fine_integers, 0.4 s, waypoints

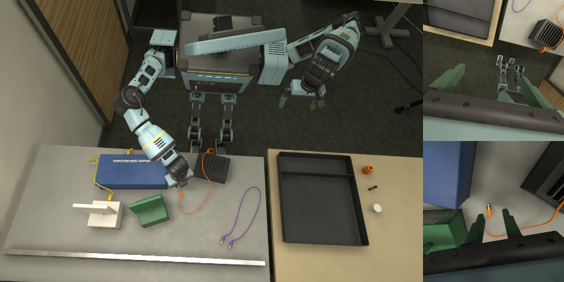R 582 -137 93, 0 1 -100, -52 85 1, 36. L 351 306 433, 0 0 -100, 0 -100 0, 110. Base. Camera 913 -42 1234, -44 3 -90, -4 100 5
58156,-13712,9310,8563,-30200,-95,3580,35075,30552,43319,31408,20,19,11000,0,0,0

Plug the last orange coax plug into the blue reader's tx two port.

59201,-14409,7247,6303,-30821,-17,3580,35091,30556,43304,31408,20,19,11000,-9,-11,0
